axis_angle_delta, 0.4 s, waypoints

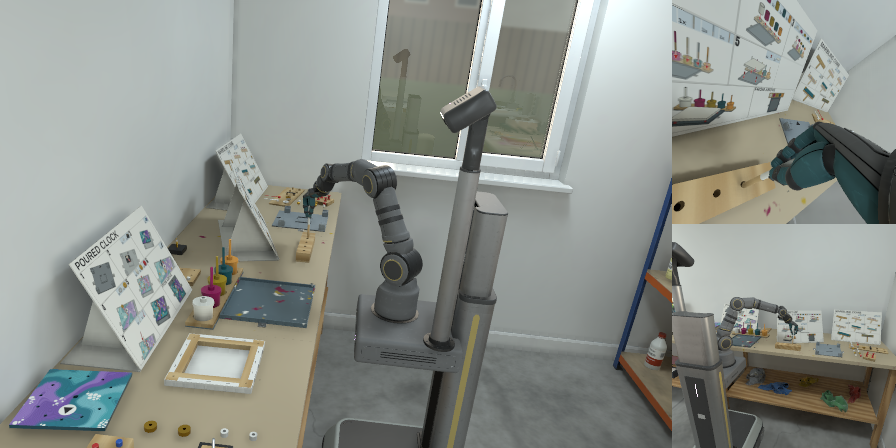R 387 -414 955, 0 0 -100, 62 -78 0, 0, tips 13 33 105, 17 45 106, 3 46 106. Base. Camera 225 1513 1625, 3 -94 -34, -99 -6 9

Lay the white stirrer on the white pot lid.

position: 0.7 1.6 9.9; rotation: 0.00 -0.02 1.00 1.7; thumb: 0.0 0.5 -0.2; index: 0.0 -0.2 -0.1; middle: 0.0 -0.2 -0.1
base: 0.0 0.0 0.0
